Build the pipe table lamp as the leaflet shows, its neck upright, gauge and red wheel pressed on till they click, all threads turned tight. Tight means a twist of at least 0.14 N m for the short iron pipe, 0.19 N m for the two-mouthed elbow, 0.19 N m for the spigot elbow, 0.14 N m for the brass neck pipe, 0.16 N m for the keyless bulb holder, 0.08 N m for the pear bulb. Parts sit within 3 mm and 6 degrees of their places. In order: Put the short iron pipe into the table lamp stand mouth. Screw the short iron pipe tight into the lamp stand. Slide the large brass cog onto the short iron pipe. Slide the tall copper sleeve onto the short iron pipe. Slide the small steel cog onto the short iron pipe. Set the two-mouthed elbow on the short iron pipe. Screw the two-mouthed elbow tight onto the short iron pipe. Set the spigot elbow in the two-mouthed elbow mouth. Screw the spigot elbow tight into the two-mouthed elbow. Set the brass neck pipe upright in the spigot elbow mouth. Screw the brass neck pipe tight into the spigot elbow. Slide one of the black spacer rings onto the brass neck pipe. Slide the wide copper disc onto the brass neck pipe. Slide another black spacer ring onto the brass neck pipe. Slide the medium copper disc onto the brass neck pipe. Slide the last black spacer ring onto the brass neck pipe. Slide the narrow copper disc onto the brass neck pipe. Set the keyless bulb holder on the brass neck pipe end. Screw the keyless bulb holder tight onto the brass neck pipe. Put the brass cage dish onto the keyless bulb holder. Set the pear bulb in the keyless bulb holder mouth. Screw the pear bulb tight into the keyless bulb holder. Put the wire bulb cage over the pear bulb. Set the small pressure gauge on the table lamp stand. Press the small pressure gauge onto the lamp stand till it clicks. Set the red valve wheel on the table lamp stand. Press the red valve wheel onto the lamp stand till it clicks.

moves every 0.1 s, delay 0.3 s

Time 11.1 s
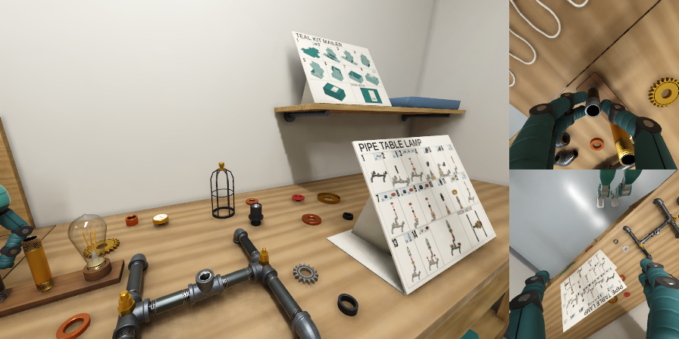C514 R574458301500600501403499526126t500425646i512574647m488574647e604430240 L393558317500600500534500594017t500517645i512483646m488484646e368457261 E514515

Lt500499500i500502500m500499500
Lt500489496i500509497m500506497
Lt500483494i500513496m500510496
Lt500487495i500511496
L500500500t500486494i500513495m500511496
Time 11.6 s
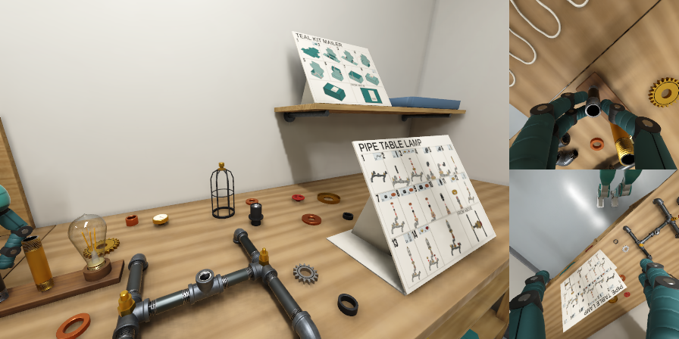C514 R574458301500600501403499526126t500425646i512574647m488574647e604430240 L393558317500600500534500594015t500517645i512484647m488487646e368457261 E514515

Lt500484493i500516494m500512495
Lt500483492
hold
Lm500512495
hold
Lt500482491i500517493
Lt500486494i500513495m500510496
Lt500495498i500504499m500503499
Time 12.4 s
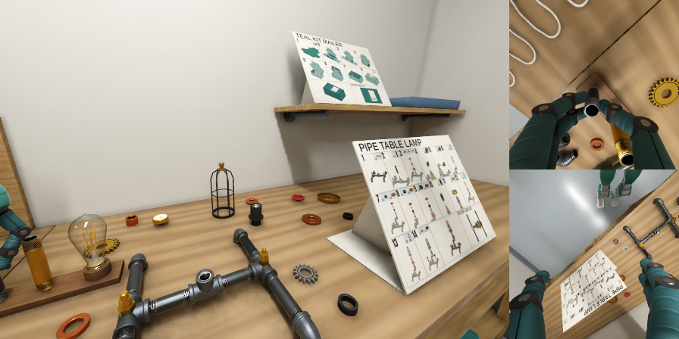C514 R574458301500600501403499526126t500425646i512574647m488574647e604430240 L393558317500600500534500594010t500514645i512485646m488489646e368457261 E514515

Lt500501500i500499500m500499500
Lt500502500i500498500m500498500
Lt500503500i500497500m500497500
Lt500503500i500496500m500496500
hold
Li500499500m500496500
Lt500502500
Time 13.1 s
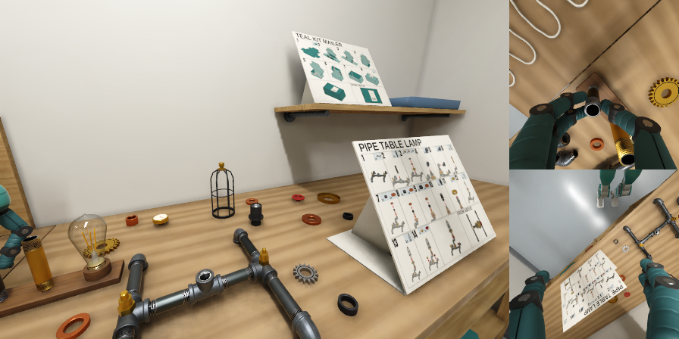C514 R574458301500600501403499526126t500425646i512574647m488574647e604430240 L393558317500600500534500594017t500518645i512482647m488486646e368457261 E514515

Lm500497500
L499500501t500496501i500505500m500503501
hold
Lt500495500i500506500
Lt500494500i500506500m500505500
Lt500499500i500501500m500506500
Lt500498499i500503499m500502499
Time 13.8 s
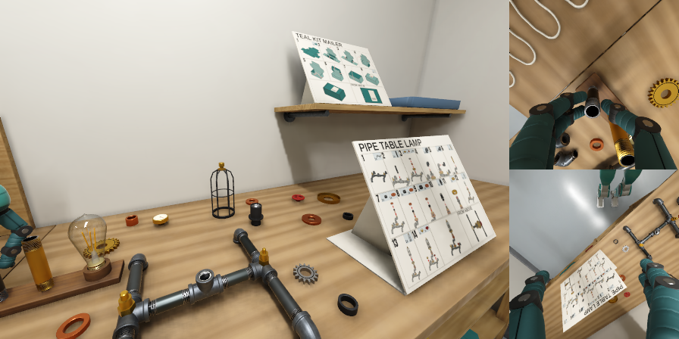C514 R574458301500600501403499526126t500425646i512574647m488574647e604430240 L393558317500600500534500594017t500517646i512483647m488483647e368457261 E514515

Lt500488495i500510496m500508497
Lt500480490i500516493m500513494
Lt500480490m500514494
Lt500481491i500516493
L500500500i500517493
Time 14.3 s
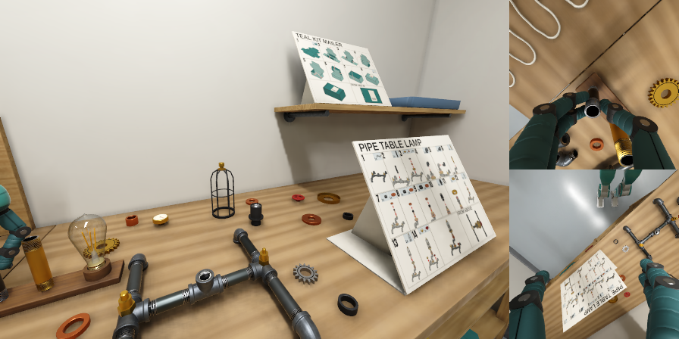C514 R574458301500600501403499526126t500425646i512574647m488574647e604430240 L393558317500600500534500594012t500515646i512485647m488487647e368457261 E514515

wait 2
L500494500
L500487500
L502478500
L506473499
L518473496t500479490i500519492m500515493
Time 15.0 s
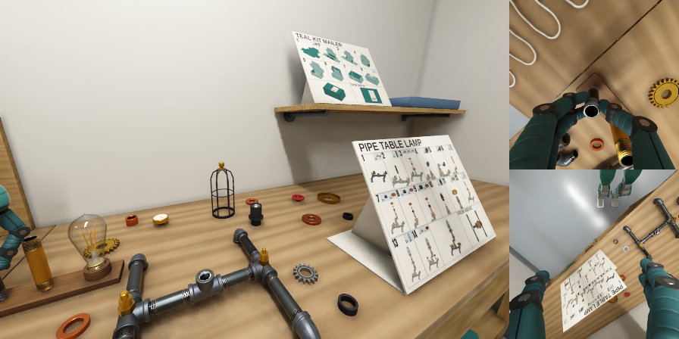C514 R574458301500600501403499526126t500425646i512574647m488574647e604430240 L392557317500600500534500594010t500514645i512485647m488487646e368456261 E514515

L531476494500499500500t500477488i500521491m500517492
L544481492500491500500t500475487i500523490m500519491
L552485490499481500500
L556487489499472500500
L556489490500466499500e516496525
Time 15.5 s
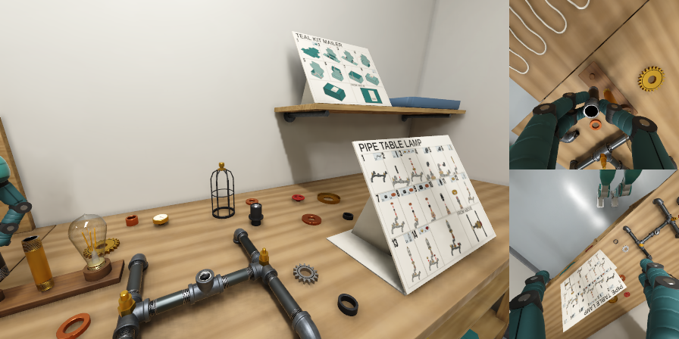C514 R574458301500600501403500526126t500425646i512574647m488574647e604430240 L400544316500600500533500594010t500514645i512485647m488488646e367453257 E514515

L556491491499462499500e519498529
L556492493499460499500e523499532
L552496496499462499500e526501533
L549497503500465499500e529499532
L548503509499468499500e535503535
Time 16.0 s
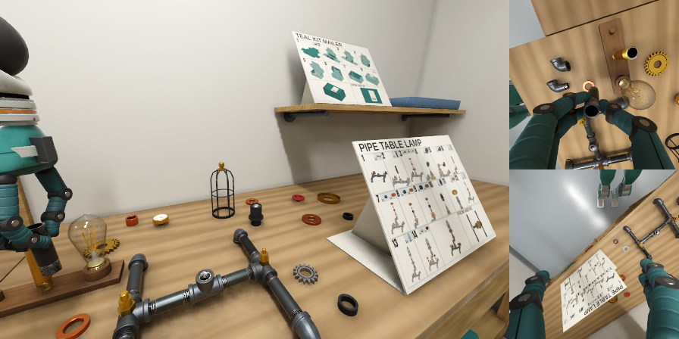C514 R574458301500600501403500526126t500425646i512574647m488574647e604430240 L429537310500600500482500598010t500513645i512485647m488488646e373452268 E514515

L548506516499471499500e539505534
L549509520499477499500e543507534
L549511521499485500500
L545510519500492500500
L538507516
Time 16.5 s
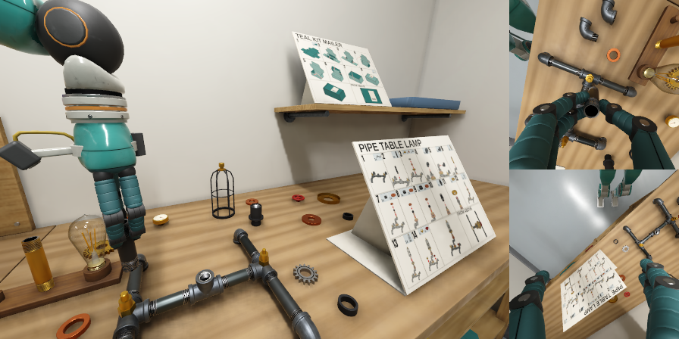C514 R574458301500600501403500526126t500425646i512574647m488574647e604430239 L457538313501600499427501569010t500513645i512485647m488488646e391454287 E514515

L526508511
L518508507
L509504505
L503501502
hold
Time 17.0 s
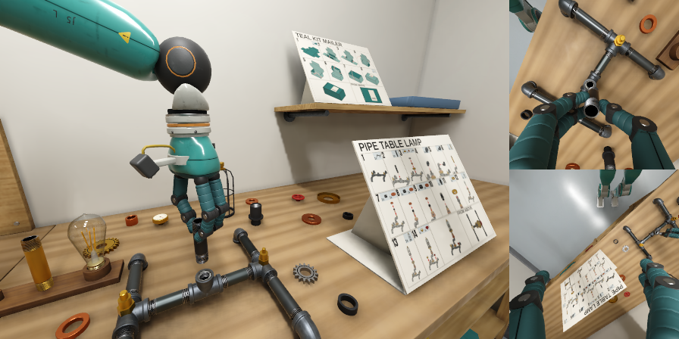C514 R574457301500600501403499526126t500425646i512574647m488574647e604430240 L478543322501600499418501557010t500513645i512485647m488488646e412458299 E514515

hold
L497503495500500499500
L495506492
L494506491
L495505492
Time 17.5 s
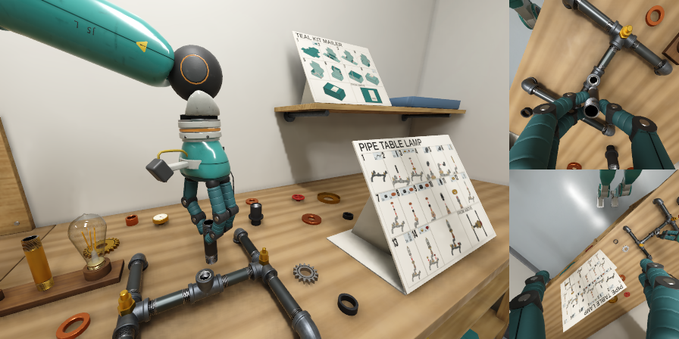C514 R574457301500600501403499526126t500425646i512574647m488574647e604430240 L481544323501600499418501557010t500513645i512485647m488488646e414459300 E514515

L497504495
hold
hold
hold
L500503500
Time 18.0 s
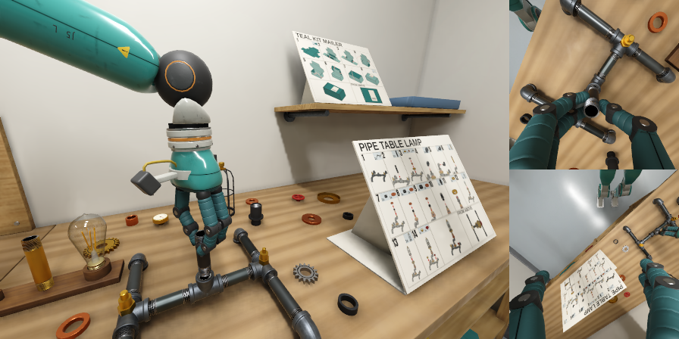C514 R574457301500600501403499526126t500425646i512574647m488574647e604430240 L479547319502600499418502557010t500513645i512485647m488488646e411460299 E514515

L500506500
hold
hold
hold
L500501500500522501500
L500501500500544501500e503501500
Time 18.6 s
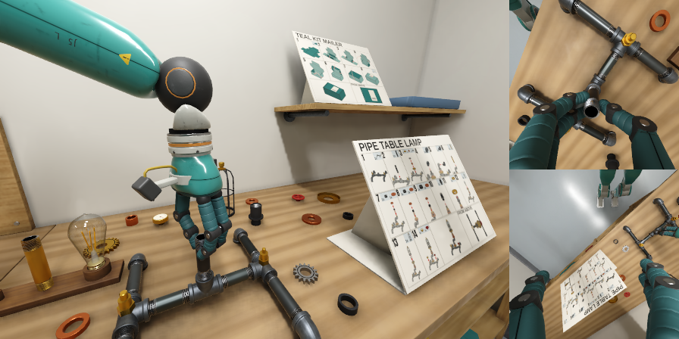C514 R574457301500600501403499526126t500425646i512574647m488574647e604430240 L479548319502600499418502557010t500513645i512486647m488488646e412461300 E514515

L500501500500552500500
L500501499500553500500i500523489m500518492
L500501499500554500500
L500501499501554500500e502500501
L500500499501553500500
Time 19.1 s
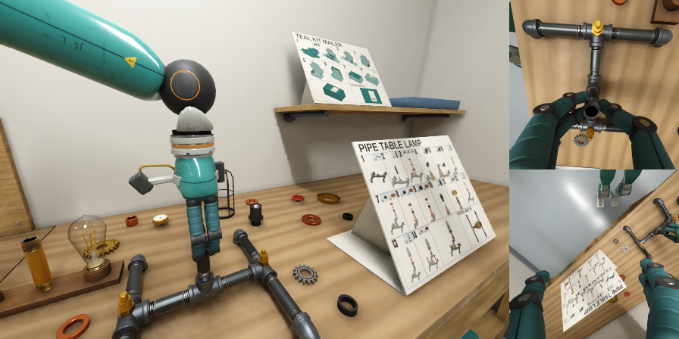C514 R574458301500600501403499526126t500425646i512574647m488574647e604430239 L479549319501600498466502594010t500513645i512486647m488488646e412462300 E514515

L499500499500553500500
L499501500500553500500
L499501500501554500500
L499500499501554500500e501499500
L499500500501553500500
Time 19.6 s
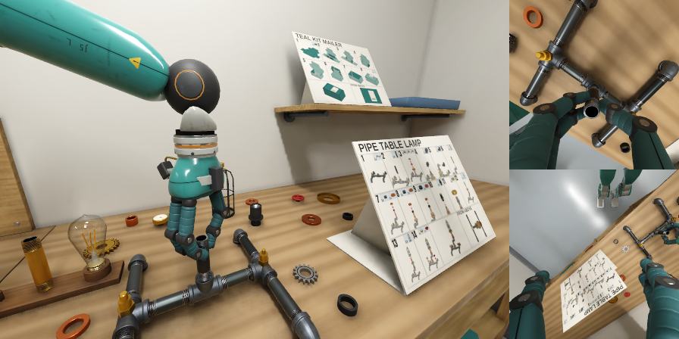C514 R574458301500600501403499526126t500425646i512574647m488574647e604430240 L480549319499600498560502580010t500514645i512486647m488488646e413463300 E514515

L499501500500553500500
L498500500500553500500
L498500500501554500500
L498501501501553500500e498498500
L499500501501553500500
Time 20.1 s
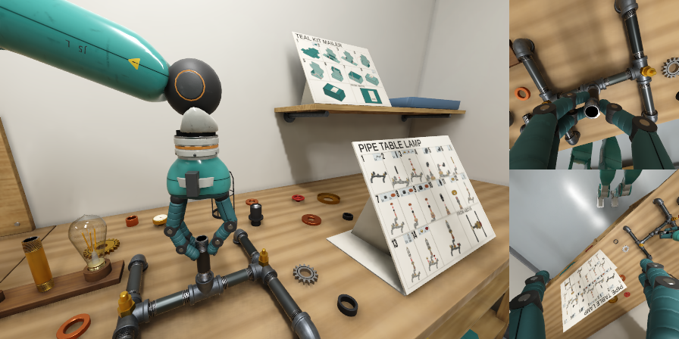C514 R574458301500600501403499526126t500425646i512574647m488574647e604430240 L480549318498600500600502493010t500514645i512486647m488488646e413464300 E514515

L499500501500553500500
L499500501500553500500
L499500501501553500500
L499500501501554500500e498499499
L499500501500554500500
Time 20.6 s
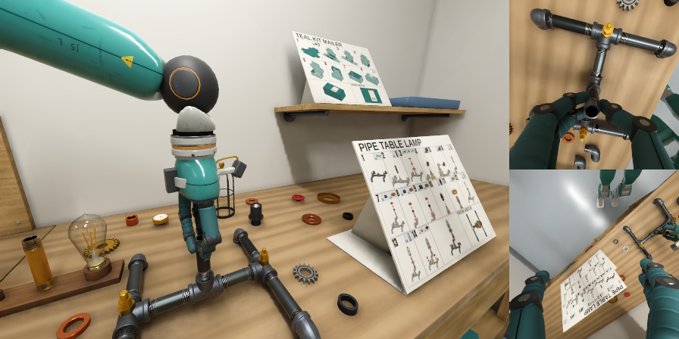C514 R574458301500600501403499526126t500425646i512574647m488574647e604430240 L479549318499600501549501413010t500514645i512486647m488488646e412464300 E514515

L499500501500553500500
L499499501500553500500
L500498501500553500500e499498499
L500497501500550500500
L500497501500532500500
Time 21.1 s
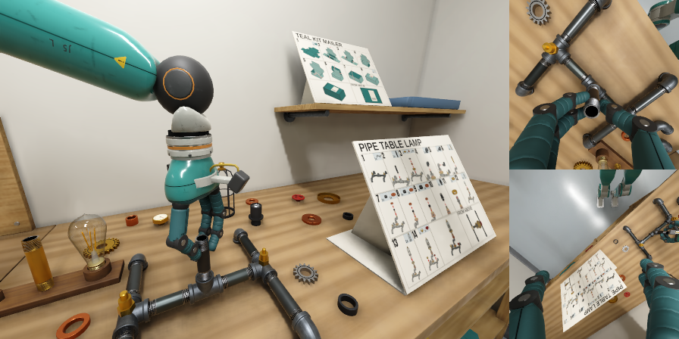C514 R574458301500600501403499526126t500425646i512574647m488574647e604430240 L479549318501600502453502412010t500514645i512486647m488488646e411464300 E514515

hold
hold
hold
Lt500487494i500512495m500509496
L501498500500498500500t500499500i500501500m500500501
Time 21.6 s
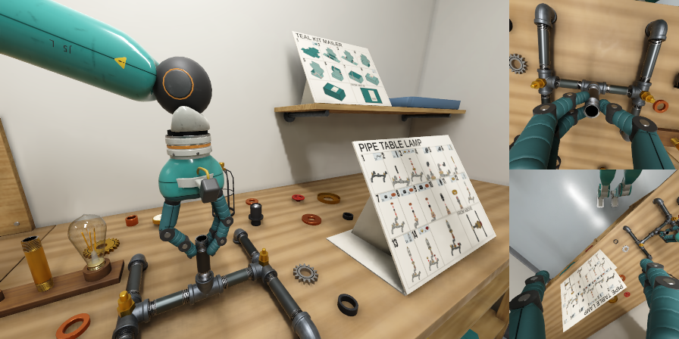C514 R574458301500600501403499526126t500425646i512574647m488574647e604430239 L478549319501600500413501452010t500514645i512486647m488488646e410465299 E514515

L501498500500492500500t500501500i500499500m500499500
L500498499500484500500t500502500i500497500m500497500
L500499499500469500500t500502499i500496499m500497499
L501501499500455500500t500505499i500494499m500493499
L501501499500449500500t500506499m500494500e503497501
L500501499500448500500i500497500
L501500500500448500500t500502500
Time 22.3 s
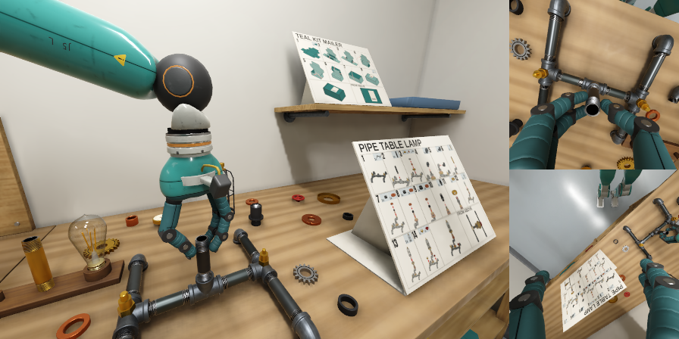C514 R574458301500600501403499526126t500425646i512574647m488574647e604430239 L479548319501600501428502430017t500517646i512483647m488485646e410464299 E514515

L501501500499448500500
L501500500500447500500e503498501
L500500500500447500500
L501500500500448500500
L501500501500448500500
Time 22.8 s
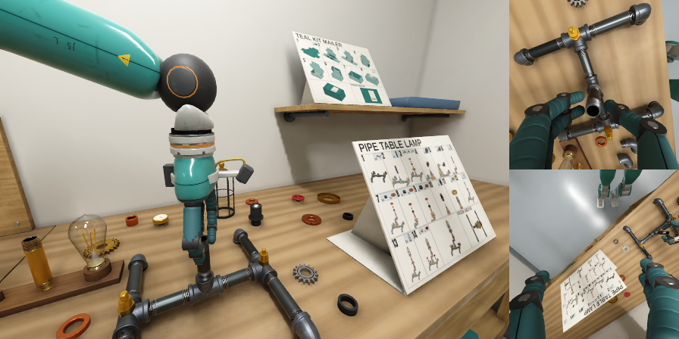C514 R574458301500600501403499526126t500425646i512574647m488574647e604430240 L479548318500600502516502401027t500523645i512478646m488479646e412464300 E514515

L500500501500448500500e503497500
L500500500500447500500
L500500501500448500500
L500501501500448500500
L500500501500448500500
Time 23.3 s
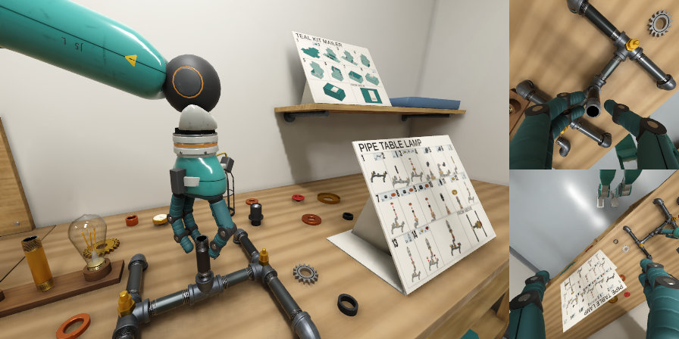C514 R574458301500600501403499526126t500425646i512574647m488574647e604430239 L479549319498600501591502458027t500523645i512478646m488479646e413463300 E514515

L500500501500448499500e500497500
L500500501500448500500
L500499501500448500500
L499500500500448500500
L499500500500447500500e498497499
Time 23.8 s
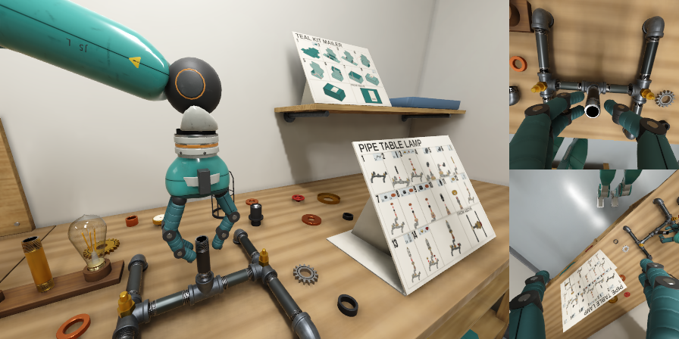C514 R574458301500600501403499526126t500425646i512574647m488574647e604430239 L479549319498600499586502552027t500523645i512478646m488479646e413463300 E514515

L499500500500447500500
L499500500500448500500
L499501500499448499500e498497499
L499500500499448499500
L499499499500448500500
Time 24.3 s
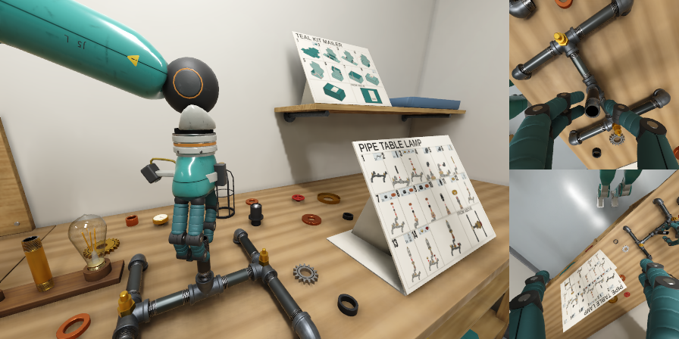C514 R574458301500600501403499526126t500425646i512574647m488574647e604430240 L479548319500600499505501600027t500523645i512478646m488479646e413462300 E514515

L499500499500451500500t500497500i500503500m500504500
L500500500500469500500t500496500i500504500
Lt500496500i500504500m500505500
Lt500496500i500504500m500505500
Lt500496500i500504500m500505500
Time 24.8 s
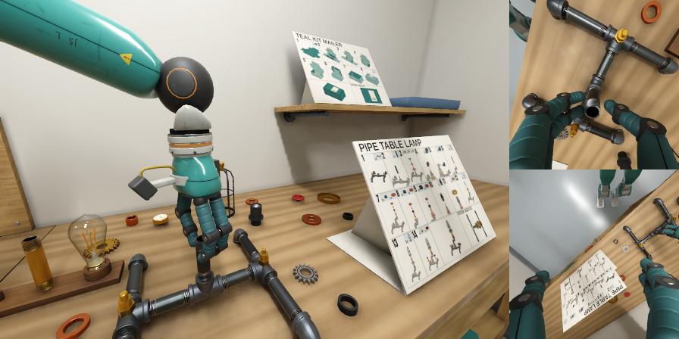C514 R574458301500600501403499526126t500425646i512574647m488574647e604430240 L479549319502600499421502562026t500522645i512479646m488480646e412461299 E514515

Lt500496500i500504500m500505500
Lt500499500i500504500m500499500
Li500500501m500501500
Lt500491497i500507498m500509497
Lt500483493i500513495m500515494
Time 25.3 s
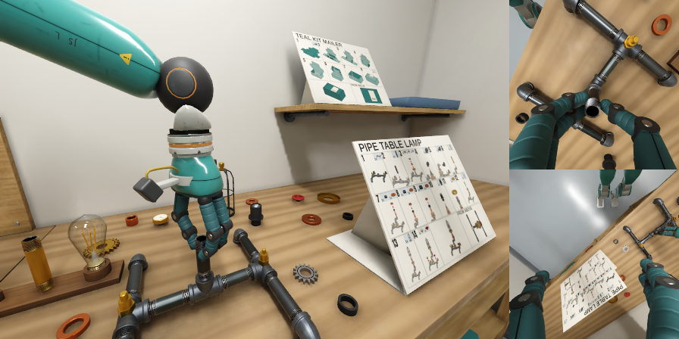C514 R574458301500600501403499526126t500425646i512574647m488574647e604430240 L479549319502600499416502554015t500517645i512485647m488485647e412461300 E514515

L500500500500503500500t500482492i500514494m500515494
L500500500500520500500t500482492i500514494m500515494
L500500500500539500500
L500500500500548500500e502500501
L501500500500550500500
L501500500500550500500
L500500500501550500500
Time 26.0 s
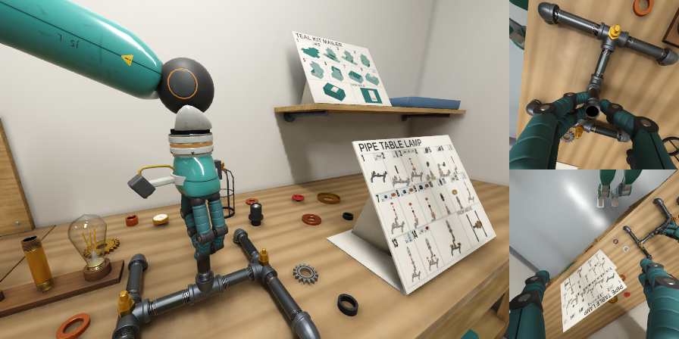C514 R574458301500600501403499526126t500425646i512574647m488574647e604430240 L479549319501600498442502582011t500515645i512486646m488487646e412461300 E514515

L500500500501550500500
L501500500500550500500e503500500
L501500500500550501500
L500500499501550500500
L500500499501550500500
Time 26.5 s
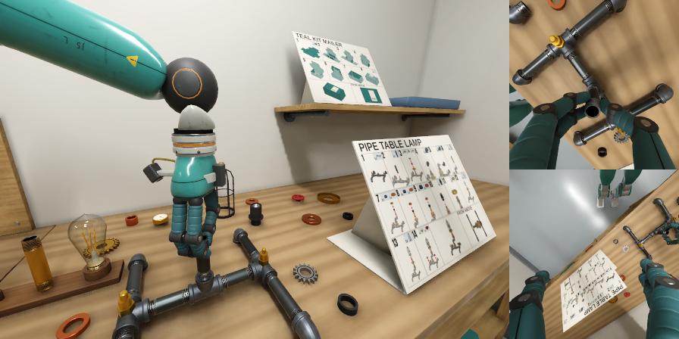C514 R574458301500600501403499526126t500425646i512574647m488574647e604430240 L479549319500600498531502595011t500515645i512486646m488487646e413463300 E514515

L500500500500549500500
L500500499500550500500t500480490i500515493m500516493e501499501
L500500499500550500500t500482492i500513494m500514494
L500500499500550500500
L500500500500550500500
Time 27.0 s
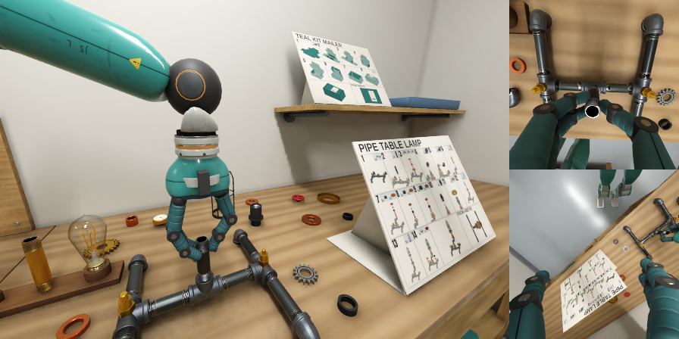C514 R574458301500600501403499526126t500425646i512574647m488574647e604430239 L480549319498600499595502532011t500515645i512487646m488487646e413464300 E514515

L499500500501550500500
L499500500501550500500e498498499
L499500500500550500500t500480490i500515493m500516493
L499500500500550500500t500477489i500517493m500518492
L499500500500549500500t500475487i500519492m500520491
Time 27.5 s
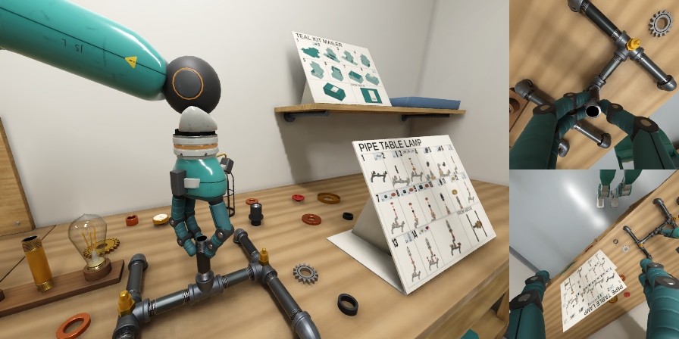C514 R574458301500600501403499526126t500425646i512574647m488574647e604430240 L479549318498600501582502443011t500515645i512487646m488488646e413464300 E514515

L499500500500550500500t500480491i500515494m500516494
L499500500500550500500t500483492i500513494m500514494e498498499
L499500500500549500500
L499500501500550500500
L499500501500550500500
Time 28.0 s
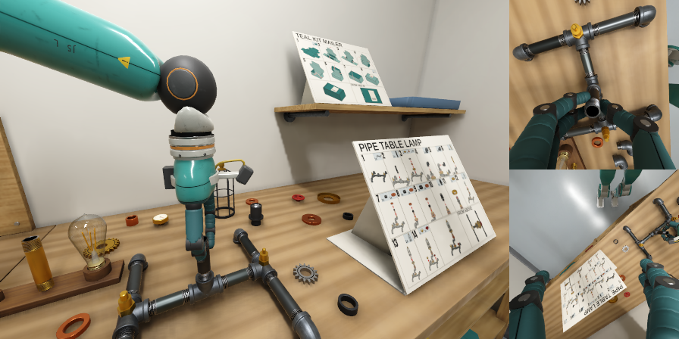C514 R574458301500600501403499526126t500425646i512574647m488574647e604430240 L479549318500600502503502400010t500515645i512487646m488488646e411464300 E514515

L499500501500550500500
L500500501500547500500e499499499
L500500500500529500500
L500500500500510500500
L500500500500502500500
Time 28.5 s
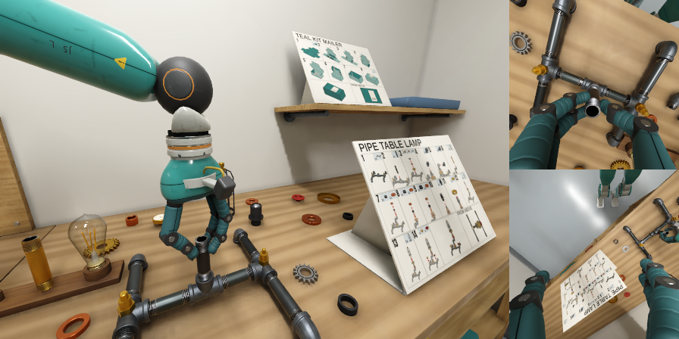C514 R574458301500600501403499526126t500425646i512574647m488574647e604430240 L479549318501600501422502437010t500515645i512486646m488488646e410465299 E514515

hold
hold
L500499500500499500500t500487494i500510496m500511496
L500500500500498500500t500495498i500504499m500504499
L500500500500492500500t500501500i500499500m500499500
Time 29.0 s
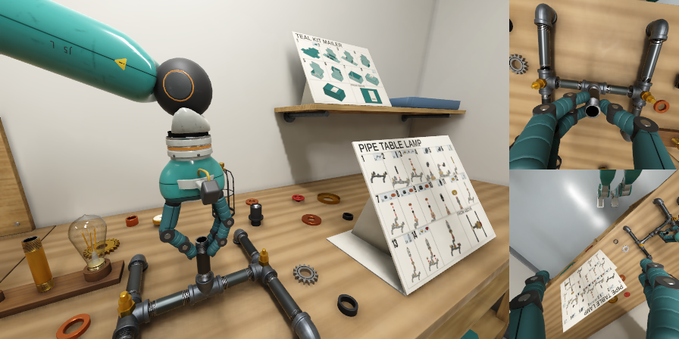C514 R574458301500600501403499526126t500425646i512574647m488574647e604430239 L479549319502600501412502452010t500515645i512486646m488488646e410465299 E514515

L500500499500483500500t500502500i500498500m500498500
L500500499500469500500t500503500i500497500m500497500
L501500499500456500500t500504500i500496500m500497500
L501500500500449500500t500505500i500494500m500493499e503498501
L501500500500448500500i500496500m500495499
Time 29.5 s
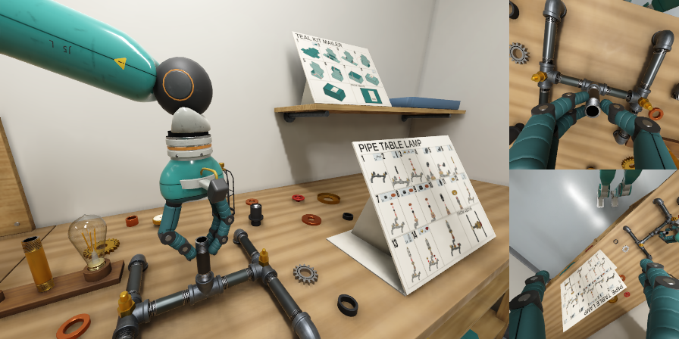C514 R574458301500600501403499526126t500425646i512574647m488574647e604430239 L479549318501600501423502436016t500517645i512484646m488485647e410465299 E514515

L501500500500447499500m500496500
L501500500500448499500
L501500500499448500500e503497501
L501500501499448500500
L501500501500448500500
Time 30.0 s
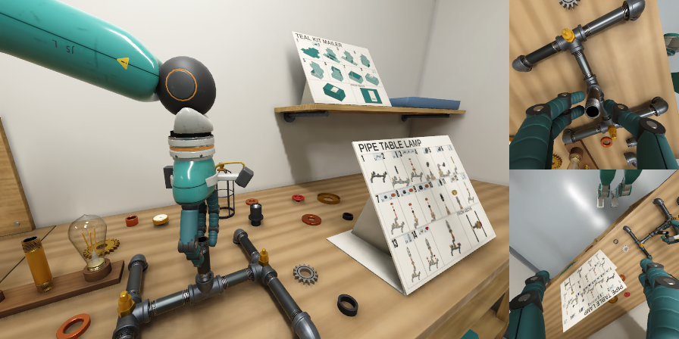C514 R574458301500600501403499526126t500425646i512574647m488574647e604430240 L479549318500600502507502400026t500522645i512479646m488479646e411464300 E514515

L501500500500448500500
L500500500500448500500
L500500501500447500500e503497501
L500500501500447500500
L501500501500448500500
